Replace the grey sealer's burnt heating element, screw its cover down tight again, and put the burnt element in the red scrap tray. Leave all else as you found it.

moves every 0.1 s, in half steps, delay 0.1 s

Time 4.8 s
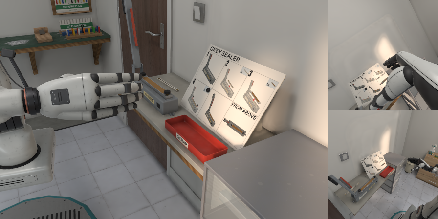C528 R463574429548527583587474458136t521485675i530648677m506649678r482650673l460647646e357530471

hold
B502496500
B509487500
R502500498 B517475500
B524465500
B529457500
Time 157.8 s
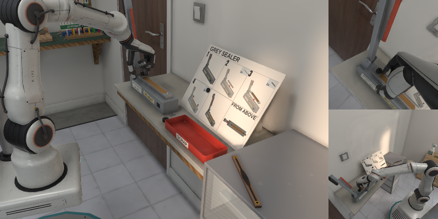C528 R470621570501600501573499568027t521534677i521603678m509561605r486557594l469555585e401532455

R463498510i501494499
R470498526
R483500531i500502500
R497500532i500504501
R512498529
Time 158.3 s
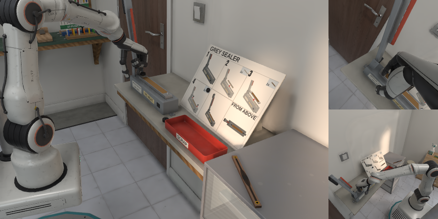C528 R462621574501600500573499568024t521533677i522595677m509561605r486557594l469555585e400532456

R522496521i499506501
R529498508i499506501
R532498493
R535498481i498506501
R531500468i497502500
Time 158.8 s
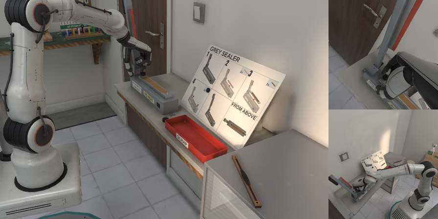C528 R467621579500600500573500569027t521533677i523601678m509562606r486557594l469555585e403533462

R520500463
R506500464i499495499
R493498468i500494499
R479498475i500494499
R469498483i501494499
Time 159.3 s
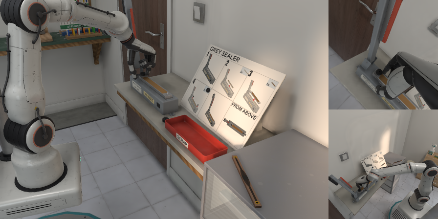C528 R471621571500600501573499568028t521533677i520604678m509561605r486557594l469555585e402532457

R464498498i501494499
R465498511
R470498526i501497500
R483498533i500501501
R499500533i500502501
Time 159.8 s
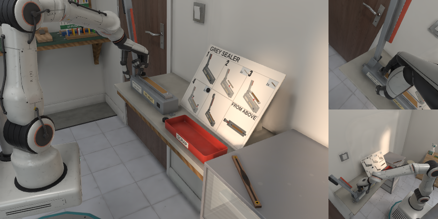C528 R463621572501600501574499568024t521533677i521596677m509561605r486557594l469555585e399532455

R512498529i500505501
R522498521i500507501
R528498510i499507501
R534498493i498508501
R535498481
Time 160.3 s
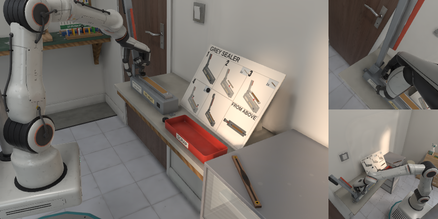C528 R465621579500600500573500568024t521533677i523596678m509562606r486557594l469555585e403533462

R531500468i498503500
R520500463i499498500
R506498464i499496499
R493498468i500495499
R479498475i500494499
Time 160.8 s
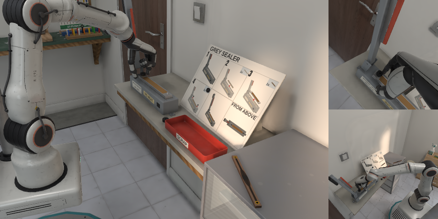C528 R472621573500600501573499568029t521533677i520605679m509561605r486557594l469555585e402533458

R468500485i500495500
R464500498i501494500
R465498511
R468498526i501495499
R478500536i501500500
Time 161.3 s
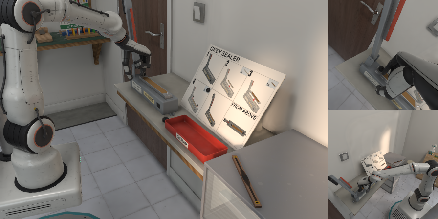C528 R465621569501600501574499567025t521533677i521597678m509561605r486557594l469555585e399531454

R497500534i500501500
R512498529i500503501
R522496519i499504501
R529498508i499504500
R534498495i499506501
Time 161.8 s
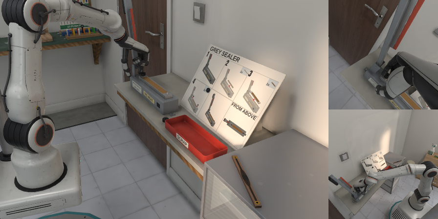C528 R464621579500600500573500568023t521533677i522594678m509561605r486557594l469555585e402533461

R536498485i498507501
R537500490i497506500
R530502502i498500499
R514500509i499499500
Ri500498500
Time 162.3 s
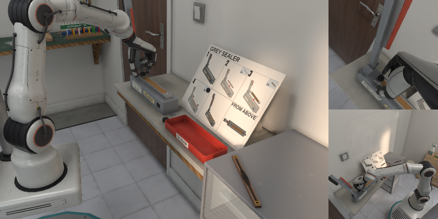C528 R473621579500600500573500568027t521533677i521602678m509562606r486557594l469555585e405534463

hold
Ri501498500
hold
hold
hold
R488498487
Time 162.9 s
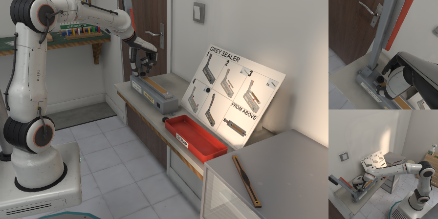C528 R473621580500600501573500568027t521533677i522601678m509561605r486557594l469555585e405534464

R479498475
R490496469
R503498466
R503500466i500492499
R493500468i500491499
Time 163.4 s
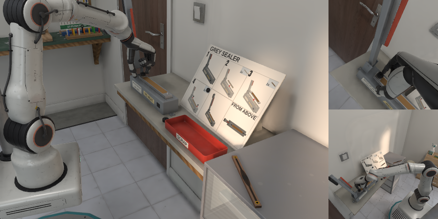C528 R471621574501600501573499568029t521533677i521606679m509562605r486557594l469555585e403533459

R479500475i500491499
R467500483i501491498
R462500498
R465500511i500498500
R473500523i500502501
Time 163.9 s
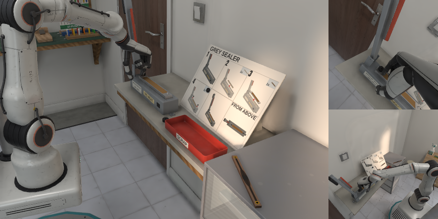C528 R466621569501600501574499568024t521533677i522596677m509561605r486557594l469555585e399531453

R486498528i500503501
R500498531
R512498529i499503500
R522500521i499505501
R529500508
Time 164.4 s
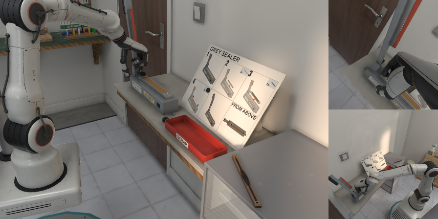C528 R463621577500600500573499568024t521533677i522596678m509561605r486557594l469555585e401533459

R532498493i498507501
R536500485
R538502494i497505500
R529504508
R491500506i500499500
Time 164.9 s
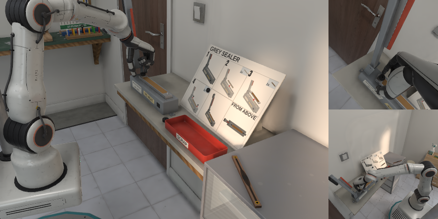C528 R471621578500600501573499568028t521533677i521603678m509562605r486557594l469555585e404534462

R461498492i501497500
R477496483
R510498482i501495499
R522500472i500492499
R523500470i500491499
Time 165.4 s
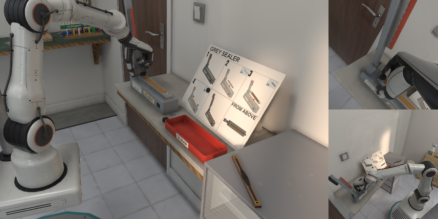C528 R469621578501600501573499568029t521533677i522606679m509562606r486557594l469555585e403533461

R541500507i500489499
R558500545500500500500i500489498
R531500546i500498499
R491498525i500503500
R477496522
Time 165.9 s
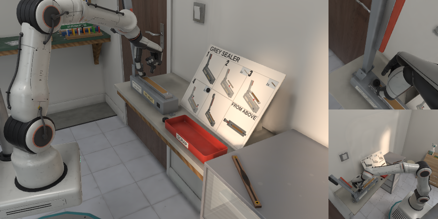C528 R479621582499600500573500568029t519529677i522596677m509561605r486557594l469555585e408536467

R477498524t506506500
R457498491t507509499
R441498451t506510499
R468494448t501502499
R509498467t499498500
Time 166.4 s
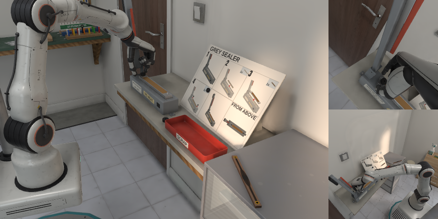C528 R469621581501600501573499568024t523535676i522599678m509562606r486557594l469555585e404534463

R524502472t498497500i499497500
R523504470i499495500
R540504504
R560502544i500494499
R533502546i500498499
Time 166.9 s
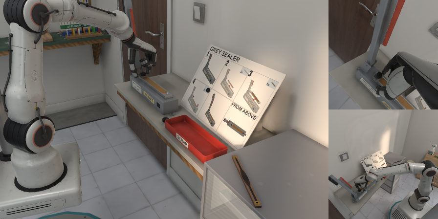C528 R474621576501600502573498568027t522533676i521600678m509561605r486557594l469555585e404533461

R490498527i500501500
R477496524t503505500
R477498524t505506500
R457498489t506509500
R441500451t505509500
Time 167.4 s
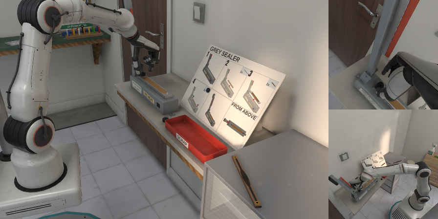C528 R475621585500600500573500568032t519527677i522600678m509562605r486557594l469555585e408536469

R468496450t501502500
R509496467t499499500
R525500471t498498500i499496499
R525502471t499498500i499493499
R541502507i500492499
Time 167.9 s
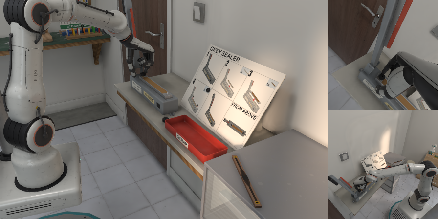C528 R470621576501600502573498569028t522534677i522605679m509562606r486557594l469555585e403533460

R558500545i500492499
R531500546i500498500
R492498527i500501500
R477496524i500502500
R477498524t505506499
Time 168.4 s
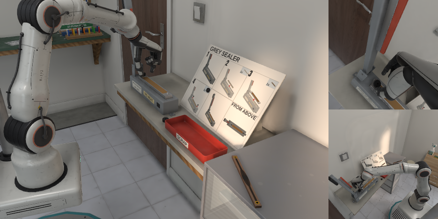C528 R478621582500600500573500568030t517529677i521598678m509561605r486557594l469555585e408536468

R457498491t506508499
R441498453t506509499
R468496450t501502500
R509498467t499499500
R524502472
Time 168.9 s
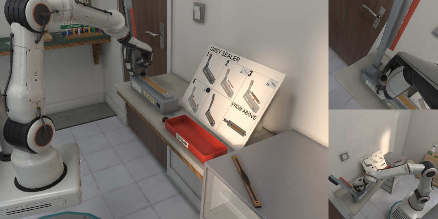C528 R468621579501600502573498568026t523535676i522603678m509562606r486557594l469555585e403533461

R519504469i499496500
R516504499i499495500
R516504532
R509504533i500497500
R504500511i500500499
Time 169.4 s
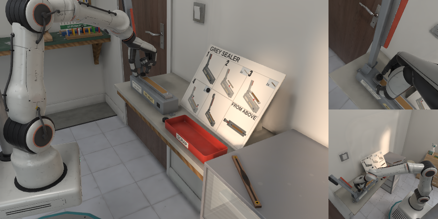C528 R473621578500600501573499568025t522534676i521599678m509561605r486557594l469555585e404534463

Rt499499501i500501500
R501496496
Rt500502500i500499500
R500500498t500508500i500492500
Rt500513500i500488500
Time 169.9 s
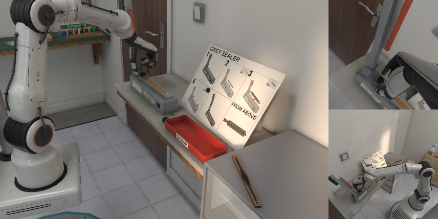C528 R473621580500600501573499568024t521534677i522598678m509562605r486557594l469555585e405534464

Rt500512500i501488500
R498500498500502500500t500501500i500498500
R498500498500512500500t501508497i501492497m500500498r500500498l501500498
R498500498500524500500t502519493i503480493m500500495r500500496l501501496
R498500498500530500500t503530489i505471488r500500496
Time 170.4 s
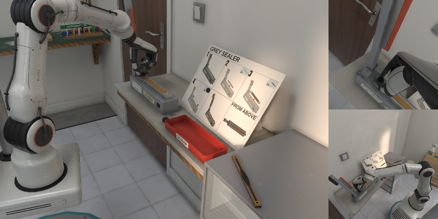C528 R473621580500600501577499563009t521545676i522589678m509562604r486557593l470556584e405534465

R498498498500532500500t504528490i505472489m500500495r500500496l501501496
R498500498500530500500i505471489m500500495r500500496l501501497
R498502500498530500500i503473490r500500496l501501497
R498502498498530502500t506521493i501478492m500500496r500501496l500501497
R498502498498530502500t506517495i501483494m500500496r500501496l500501497
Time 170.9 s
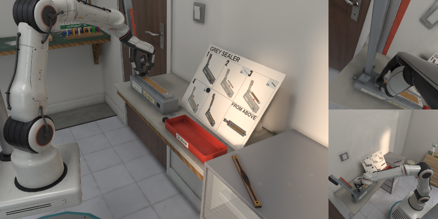C528 R474621580501600502592499538006t519547675i523586677m509562596r486557586l470557578e405535468

R497510497498530502500t502506499i501493498m500501497r499501497
R497510497498530502500t501506499i501492498r499502499l500500499
R497512497498532502500t502507498i501491497m500501500
R497512497498530502500t502508498i501490497
R497512497498518502500t503509497i502489496
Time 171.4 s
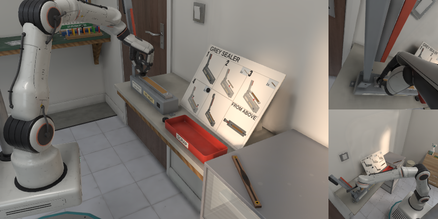C528 R474620580501600502599499510000t521555674i523580676m509563593r486559583l469558575e405538474

hold
Rt503510496i502487495r500501499
Rt503511496i502486495m500500499
R500498498500500500500t503513495i502485494
hold
Rt503515495i502484494m500500499r500500499l500500499
Ri503483493r500501498l500501499
Rt504516494m500500499
Rt503511496i502488495m500500501r500500501l501500501
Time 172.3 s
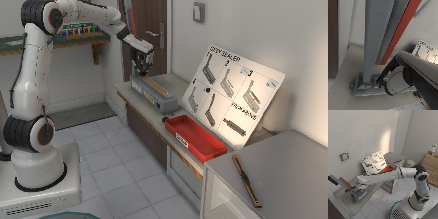C528 R474620580501600502600499505000t520555674i524579676m510563592r486560581l469559574e406539476

Rt501496500i499503499m499499507r500498506l500499502
Rt501484502i498515502m499499506r500495507l501498505
Rt501481503i498518503m499499510r500498509l501497508
Rt500481503m500500508
Rt500493501i499505500m500499505r500501504l501499505
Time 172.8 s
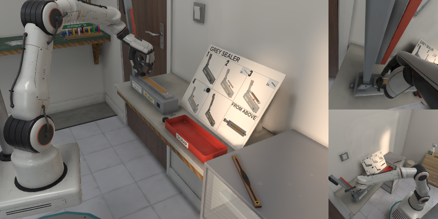C528 R474620580501600502600499505019t522539676i522595678m509562602r486557591l470556581e406539476

Rt500499500i499500500m500500502r500500502
R498498498500498500500t500502500
R498504498498468500500
R497508497498432500500
R497504495500424500500
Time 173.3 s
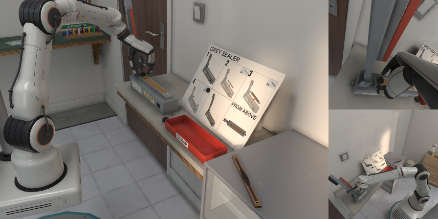C528 R473621580501600500597499522023t522535677i521597678m509561605r486557594l470555585e405538475

R499498496502432500500
R500496498504440499500
R503494497504462499500
R503494497504486501500
hold
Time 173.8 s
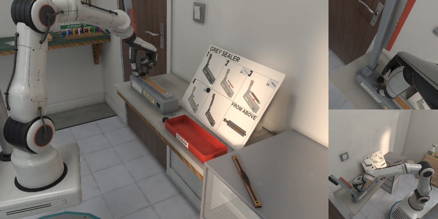C528 R473621580501600500573500568023t522536677i521597678m509561605r486557594l470555585e405535465

hold
Rt500502500i500497500
Rt500508500i500492500
Rt500512500i501487500
Rt500512500i501491500
Rt500506498i501493498r500500499l500500499
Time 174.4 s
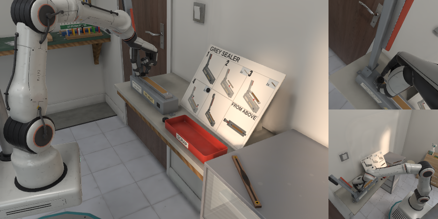C528 R473621580500600501573499568012t522543677i522590679m509561605r486557594l470555585e405534464

Rt501516494i502482493m500500496r500500496l500501497
Rt502526490i504472489l501500496
Rt502528490i505471489m500500495r500500496l501501496
Rt502529490i505470489m500500495r500500496l501501496
R498500498500510500500r500500496
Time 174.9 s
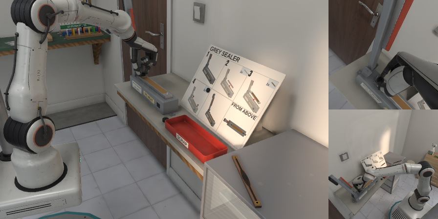C528 R473621580500600501573499568007t522546676i522587678m509562601r486557590l470556580e405534464

R498500498500522500500m500500496r500501496l500501497
R497500497500528500500t503529490m500500496r500501496l500501497
R499502496500530500500
R499502496500532500500t505526491i505473489m500500496r499501496l500501497
R497510497498530502500i504480492m500501496
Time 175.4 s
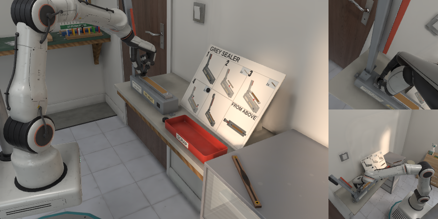C528 R474620580501600502585498552000t521555674i523579676m509562594r486558583l470558575e405535466

R497512495498530502500t504519493i504479491r499502498l500501498
R497512497498532502500t504520493i503478491m500501498r500502499
R497512497498532502500r500502499
R497512495495530503500t505518493i503481492m500501499r500502499
R497512495495530503500t505515495i503484494
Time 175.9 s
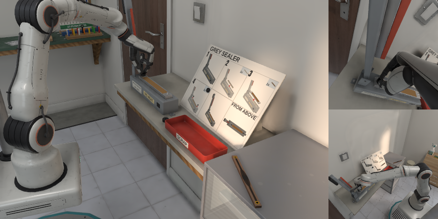C528 R474620580501600503597498525000t519555674i523578676m509564590r486560580l469559573e405537471

R495514495498530502500t504512496i502487495
R495514495498522502500t504510497i501488496
Rt504508497i501490496
Ri500491496
Rt504507498
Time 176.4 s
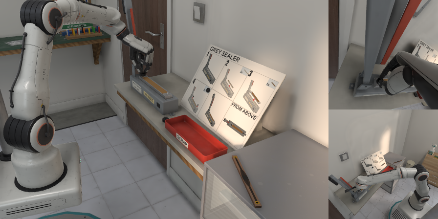C528 R474619580502600502600498506000t519555674i525578676m509564589r486561580l469559573e405539476

R500498498500500500500t504511496i501488495
hold
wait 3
Rt504508498i501491497m500499501r500500501l500500501
Rt503497500i499503500m500497505r500499502l500500504
Rt502485502i498515502m500499509r500498507l501497509
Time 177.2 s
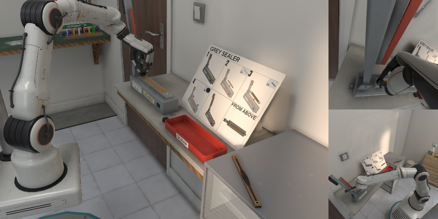C528 R474619580502600502600498506000t519554674i523579676m509563590r486561580l469559573e405539476

Rt502482502i498519502m499499513r500497511l501497509
Rt501482503
Rt500492501m500499505r500499506l501499503
R498498498t500499500m500500502l501500502
hold
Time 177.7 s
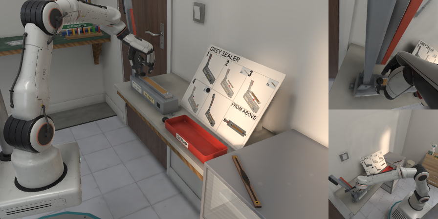C528 R474620580502600502600498506024t521534677i522597678m509561604r486557593l470555584e406539476

Rl500500501
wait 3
Rt500504499i500496499m500500499r500500499l501500499
R500500498500492502500t500499500i500501500m500500501r500499500l501500500
R498506498498458502500t500505499i500495499m500500499r500500499l500500499
R497508495498428500500t501510498i501490498m500500496r500500496l500500496
R497502493502426500500t501516496i502484496l501500496
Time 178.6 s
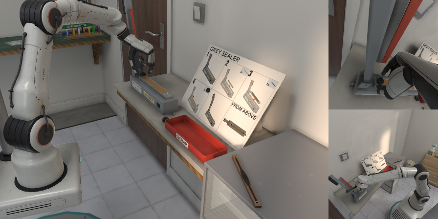C528 R474621580501600500598499519021t521537676i522596677m509561605r486557593l470555584e405538474

R499498496504434501500t500496501i500504501m500500503r500500502l500500502
R498496498504444499500t499490502i499508502m500500503r500500503l500500503
R500494498504468499500t498489503i498509502m500500503r500500503
Rt499495501i499503501m500501501
Rt500500501
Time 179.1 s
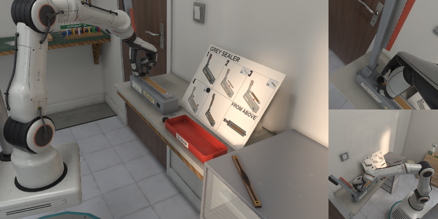C528 R473622580501600500573500568022t521536676i522597678m509561604r486557593l470555584e405534465

Rt500502500i500499500
R501500496t500506500i500495500
R501502496t500511500i500489500
R501504496t500513500i501486500
Rt500506498i500494498
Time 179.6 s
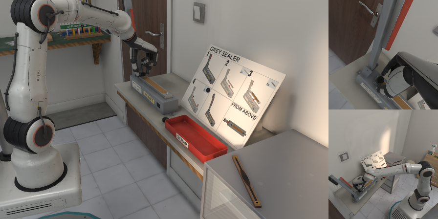C528 R473622580500600501573499568016t521541677i521593679m509562605r486557593l470555584e405534464

R500500498500502500500t501515495i502485495m500500497r499501497l501501498
R500502498500514500500t502526491i504475491m500499495r500500496l501501496
R498498498500524500500t503530489i505471489m500500495r500500496
R498498498500530500500t504531489m500500495r500500496l501501496
R500500498500532500500i505471489m500500496r500500496l501501497
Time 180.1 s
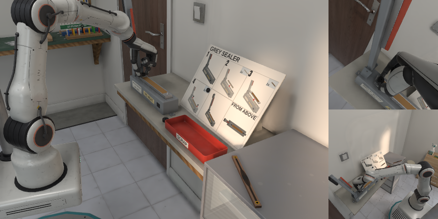C528 R474622580500600501580499561008t520545676i522587678m509562601r486557590l470556581e405535465

R501498496498530500500m500500496r500501496l500501497
R498500498498530500500t508531489m500500496r500501496l500501497
R498500498498530500500t508527491i504475491m500500496r499501496l500501497
R498500500498530500500t508523493i503479493m500500496r499501496l500501497
R498500500500530502500t510526491i504476491m500500496l500501497
